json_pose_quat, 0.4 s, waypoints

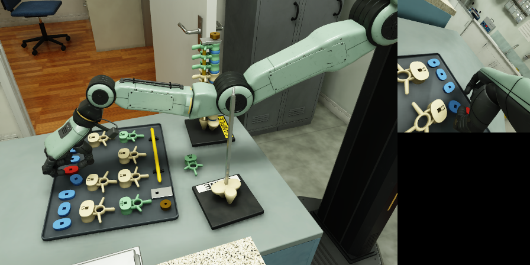R 893 -129 50, 3 -15 -99, 98 21 0, 20, tips 22 29 129, 23 83 131, 8 53 90, -14 49 80. Base. Camera 766 610 686, -26 -75 -60, -95 32 0
{"arm": {"position": [0.893, -0.129, 0.050], "rotation": [0.061, 0.627, 0.775, -0.048], "gripper": 0.020, "thumb": [0.022, 0.029, 0.129], "index": [0.023, 0.083, 0.131], "middle": [0.008, 0.053, 0.090], "ring": [-0.014, 0.049, 0.080]}, "base": [0.000, 0.000, 0.000]}

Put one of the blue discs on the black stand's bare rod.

{"arm": {"position": [0.891, -0.131, 0.046], "rotation": [0.107, 0.518, 0.847, -0.064], "gripper": 0.019}}
